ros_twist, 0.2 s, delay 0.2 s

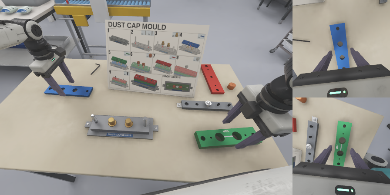R 269 -336 61, 0 0 -100, -99 10 0, 78. L 626 286 33, 0 0 -100, -96 27 0, 78. Base. Camera 145 -13 467, 62 -11 -77, -18 -98 0

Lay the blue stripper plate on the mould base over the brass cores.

right_twist: {linear: {x: 0.000, y: 0.000, z: 0.000}, angular: {x: 0.00, y: 0.00, z: 0.00}}
right_gripper: {position: 0.078}
left_twist: {linear: {x: 0.000, y: 0.000, z: -0.010}, angular: {x: 0.00, y: 0.00, z: 0.00}}
left_gripper: {position: 0.078}
cmd_vel: {linear: {x: 0.000, y: 0.000}, angular: {z: 0.00}}
